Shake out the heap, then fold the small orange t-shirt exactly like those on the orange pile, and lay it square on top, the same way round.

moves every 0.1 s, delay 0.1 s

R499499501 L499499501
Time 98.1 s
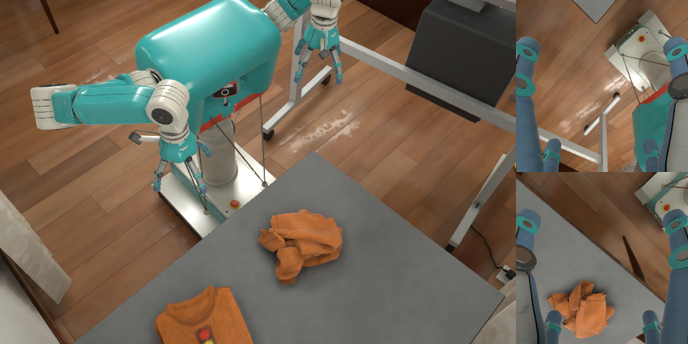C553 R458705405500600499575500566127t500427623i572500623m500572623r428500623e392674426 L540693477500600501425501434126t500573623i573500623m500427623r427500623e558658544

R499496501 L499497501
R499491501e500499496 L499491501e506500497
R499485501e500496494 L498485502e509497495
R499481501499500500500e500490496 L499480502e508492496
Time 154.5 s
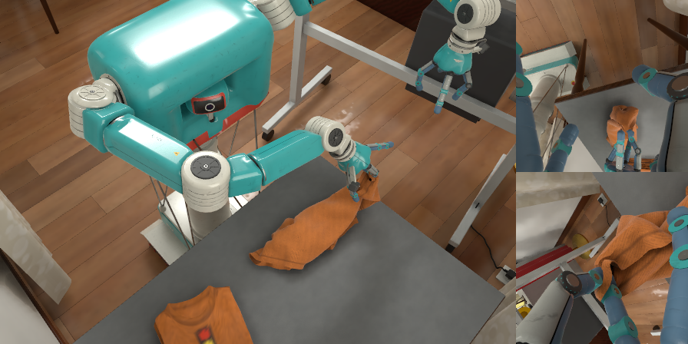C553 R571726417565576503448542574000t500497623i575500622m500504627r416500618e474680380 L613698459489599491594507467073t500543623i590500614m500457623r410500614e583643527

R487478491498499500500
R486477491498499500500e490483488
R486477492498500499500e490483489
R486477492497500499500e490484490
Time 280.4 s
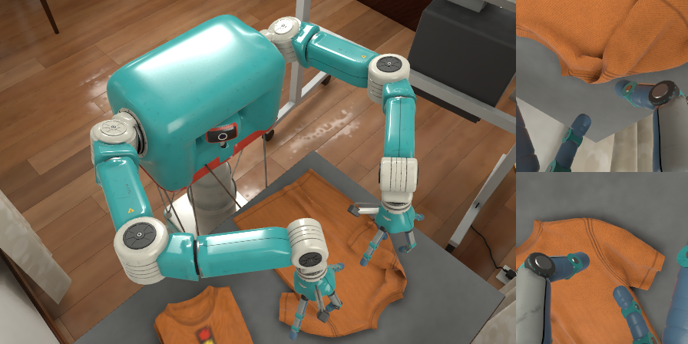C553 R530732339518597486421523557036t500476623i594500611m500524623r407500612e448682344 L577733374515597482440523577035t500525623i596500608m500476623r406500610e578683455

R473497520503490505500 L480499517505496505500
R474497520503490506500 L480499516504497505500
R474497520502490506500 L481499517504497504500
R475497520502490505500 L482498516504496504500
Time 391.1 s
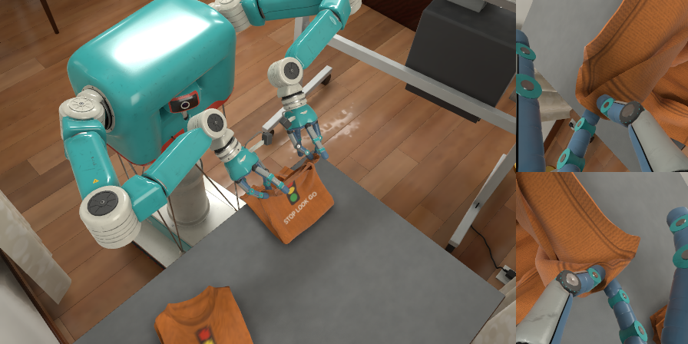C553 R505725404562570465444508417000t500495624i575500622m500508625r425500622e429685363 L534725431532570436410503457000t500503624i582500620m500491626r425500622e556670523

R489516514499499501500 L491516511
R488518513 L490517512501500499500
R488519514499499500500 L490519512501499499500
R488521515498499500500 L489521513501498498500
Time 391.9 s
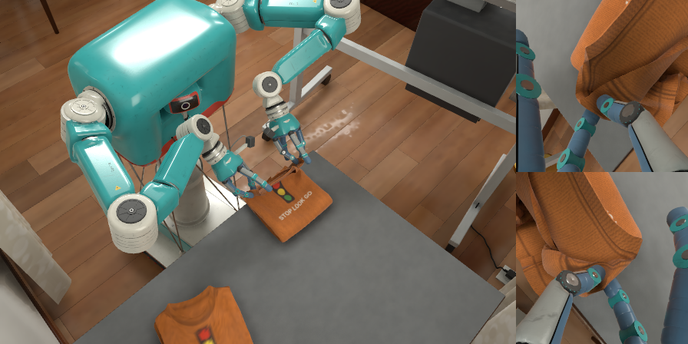C553 R495744416563569465449504414000t500495624i575500622m500508625r425500622e437697366 L526744441538570440412508453000t500503624i582500620m500491626r425500622e558680518

R495515506493498494500e508516507 L495514506496494495500
R496514505493499493500e512510509 L496513505496494494500
R497510504493499493500e515499510 L497509503495495494500
R498507503493500493500e517494512 L497508502494495494500
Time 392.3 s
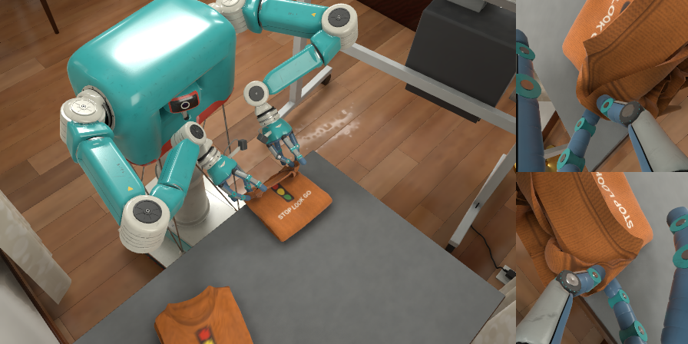C553 R494751418570560461451500413000t500495624i575500622m500508625r425500622e440703369 L524750444548563440417512446000t500503624i582500619m500491626r425500622e556688511

R498507502493500494500e521486516 L498508502494496494500
R499506502493500494500e528474523 L499506501495497494500
R499504501493500494500e530469529 L499505502495498495500e494506488
R499503500494500495500e526476528 L498504501494499496500e489493483
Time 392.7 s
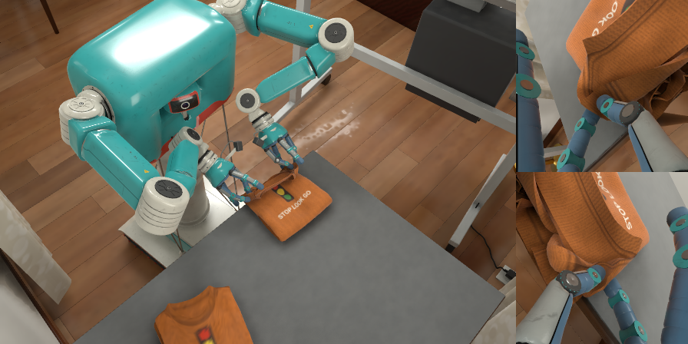C553 R493754419576548456452495413000t500495624i575500622m500508625r425500622e450696377 L524753444556554437421513440000t500503624i582500619m500491626r425500622e554694505

R499502499495501496500e519486524 L499503500495499496500e486482478
R499501500497501498500 L500501500497499497500e488487483
hold
hold
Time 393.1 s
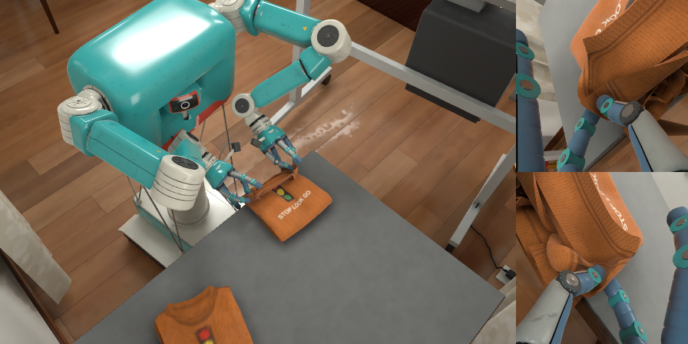C553 R493754419578541452451493413000t500495624i575500622m500508625r425500622e458689386 L524754444560547435422513439000t500503624i582500619m500491626r425500622e550690498

R499499500
hold
hold
R500498500502500502500e500491502 L499498501502500501500
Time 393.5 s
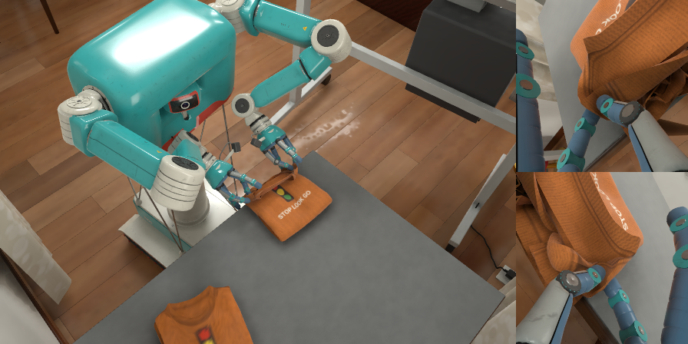C553 R493755419578541452451492413000t500495624i575500622m500508625r425500622e458689386 L524754444559547435422513439000t500503624i582500619m500491626r425500622e550689498

R500497500504500504500e498484500 L500497501504501503500
R500495500505500505500e495483497 L500495500505501504500
R500494500505500505500 L501494500505501504500
R500493499506500505500e491483495 L501493499505501504500
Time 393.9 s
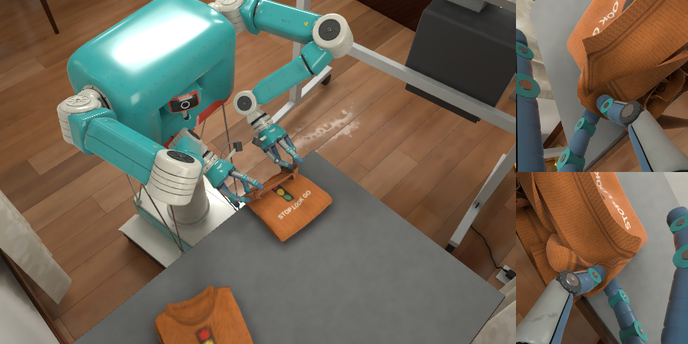C553 R493754419575548455451495413000t500495624i575500622m500508625r425500622e457684386 L524754444557553437421513440000t500503624i582500619m500491626r425500622e550687500

R500491499507500506500 L501491499506501504500
R500490499507500506500 L501489499506501505500
R501488498507500506500 L502486498506502505500
R503485496507500507500 L503484496507502505500
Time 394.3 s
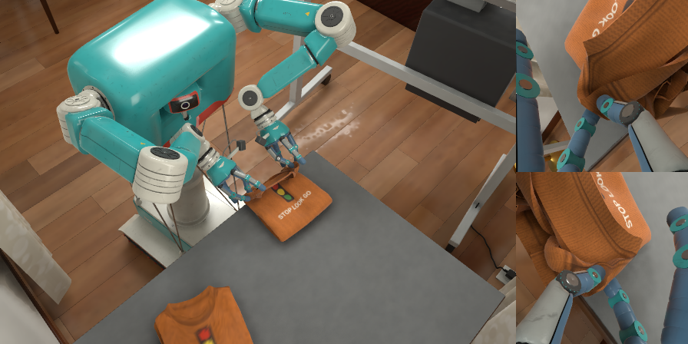C553 R494751418571559461451500413000t500495624i575500622m500508625r425500622e452676382 L524750443551562441419513443000t500503624i583500619m500491626r425500622e552681504

R505482494507500506500 L505482494506502504500e500476512
R507481491 L507481492
R509481489 L509481490499500500500
R511481486498499499500 L510483488497500499500
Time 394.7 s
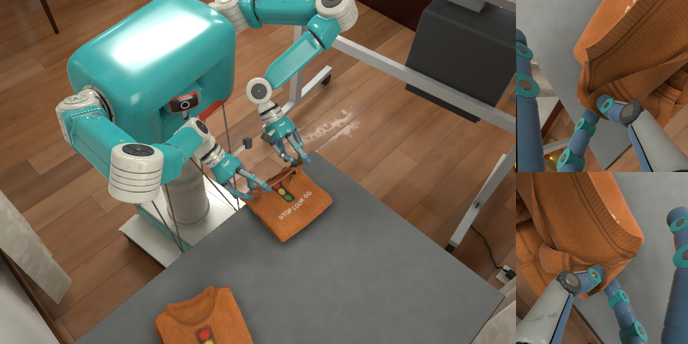C553 R496744415566566465451503413000t500495624i575500622m500508625r425500622e443668377 L527743440547568444417513446000t500503624i583500619m500491626r425500622e552672509

R513482484496500497500e488488497 L512484486496499497500
R513485484495500495500e493492499 L512486486495499496500
R512488486494500495500e496497498 L511488486494498496500
R510491486494500495500e498500499 L510490487494498496500
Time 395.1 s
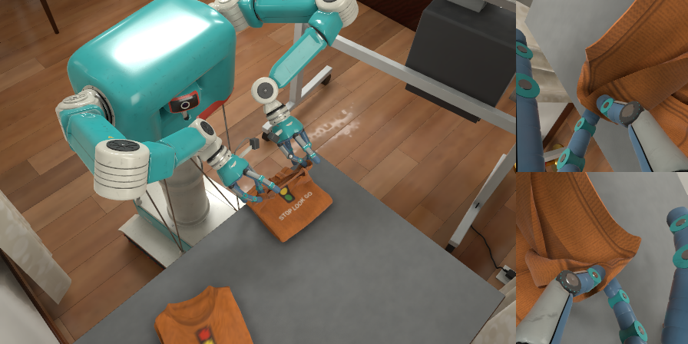C553 R502737408570561462452501412000t500495624i575500622m500508625r425500622e438663375 L532737434550563440418512444000t500503624i583500619m500491626r425500622e552669510

R509493487494500494500e500501500 L510492487495499496500
R509493489494500494500 L510493488495499496500
R508495490495500496500 L509495490495499497500
R505497494497500498500 L505497494497499498500
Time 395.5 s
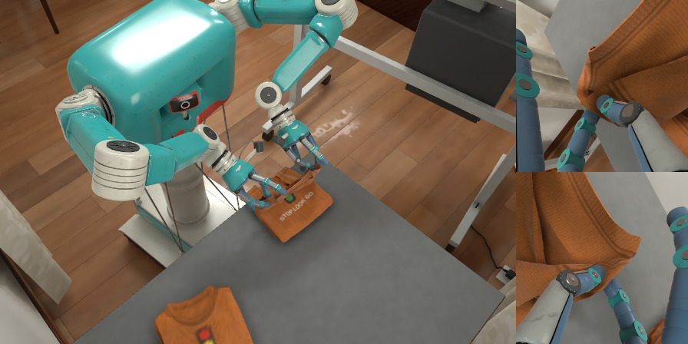C553 R506734402574552457452497413000t500495624i575500622m500508625r425500622e437663375 L537734428555555437420512441000t500503624i583500619m500491626r425500622e551670508

L501498498
hold
hold
R499499500500500499500
hold
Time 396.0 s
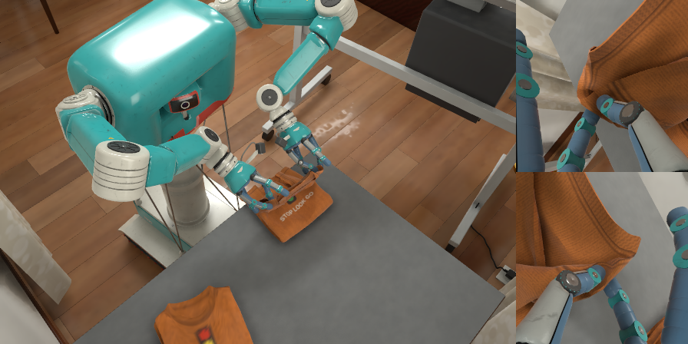C553 R507734401575550456452496413000t500495624i575500622m500508625r425500622e437663375 L538734427556553436421512440000t500503624i583500619m500491626r425500622e551671508

R500496499 L501495499
R503490497 L503489497
R505485494499501500500 L505485494
R506483492 L506484493
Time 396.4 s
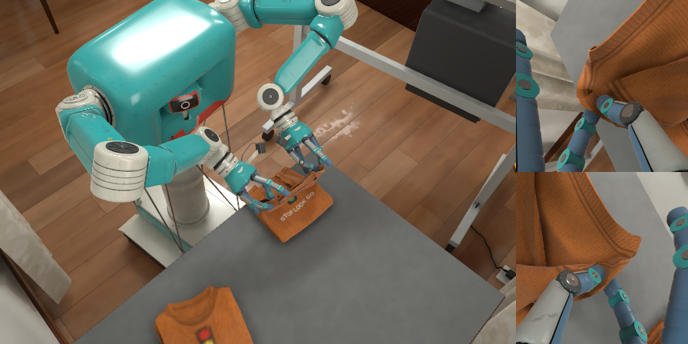C553 R508732400575550456451496413000t500495624i575500622m500508625r425500622e436663375 L539732426556553436421512440000t500503624i583500619m500491626r425500622e551670508

R508484492500501501500 L508484492
R509485491500501501500 L509484490e497490502
R509487489499501500500 L509486489
R509489488499501500500 L510490489
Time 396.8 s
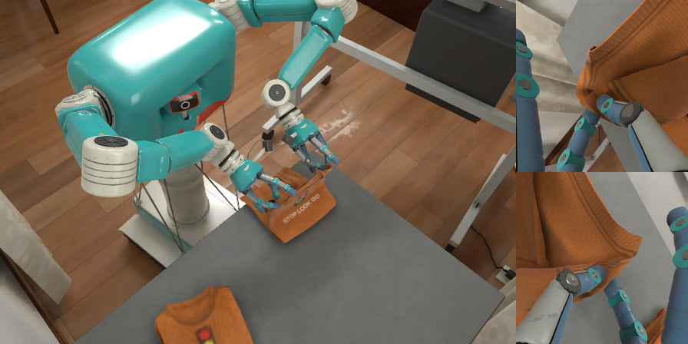C553 R512726397574550455450495413000t500495624i575500622m500508625r425500622e433659375 L542726422556553436421512440000t500503624i583500619m500491626r425500622e550666510

R511492488499502500500e500497502 L511493488499500499500
R512495487e501498502 L512495487498500498500
R511497487500501499500 L511496487498500498500
R511497486500502499500 L511497487498500498500
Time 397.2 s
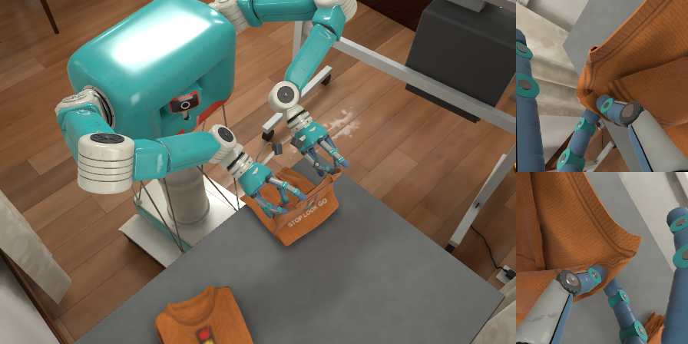C553 R517723391573550452448494415000t500495624i575500622m500508625r425500622e432657375 L547723417557552436421512440000t500503624i583500619m500491626r425500622e550666508

R511497486499502499500 L511497486
R511498487499502499500 L511498487498500499500
R510498487 L511498487498500498500
R510498488500501499500 L510498488498500498500
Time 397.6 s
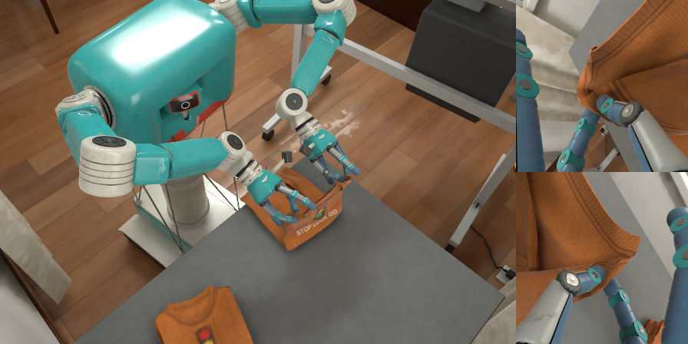C553 R522723384572548450446494416000t500495624i575500622m500509626r425500622e433659374 L552722410558549435421512440000t500503624i583500619m500491626r425500622e549668506

R507498491 L507498492
L503498497
hold
hold
